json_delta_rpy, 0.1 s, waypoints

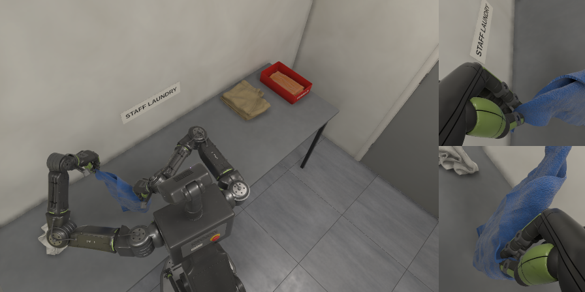R 269 143 313, 0 1 -100, 82 58 1, 0, tips 15 38 125, 21 52 126, 6 53 126, -13 47 122, -28 49 109. L 436 284 433, 1 0 -100, -59 81 0, 0, tips 16 -39 125, 22 -55 126, 3 -51 127, -13 -47 122, -28 -49 109. Base. Camera -415 204 1599, 49 -33 -81, -50 -87 5

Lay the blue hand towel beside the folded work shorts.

{"right": {"position": {"x": 0.1, "y": -1.6, "z": -0.3}, "rotation": {"roll": 0.0, "pitch": -0.2, "yaw": 0.4}, "thumb": {"thumb_x": 4.4, "thumb_y": 34.4, "thumb_z": -16.9}, "index": {"index_x": -2.2, "index_y": -21.3, "index_z": -10.1}, "middle": {"middle_x": -0.6, "middle_y": -10.9, "middle_z": -6.0}}, "left": {"position": {"x": 0.5, "y": -1.3, "z": 0.7}, "rotation": {"roll": -0.1, "pitch": 0.3, "yaw": 0.3}, "thumb": {"thumb_x": 3.7, "thumb_y": -34.4, "thumb_z": -17.6}, "index": {"index_x": -2.2, "index_y": 21.1, "index_z": -9.5}, "middle": {"middle_x": 1.8, "middle_y": 11.4, "middle_z": -6.1}, "ring": {"ring_x": 0.0, "ring_y": 0.1, "ring_z": 0.0}, "little": {"little_x": 0.1, "little_y": 0.0, "little_z": 0.0}}, "base": {"forward": 28.2, "left": -117.7, "turn_left": -2.5}}
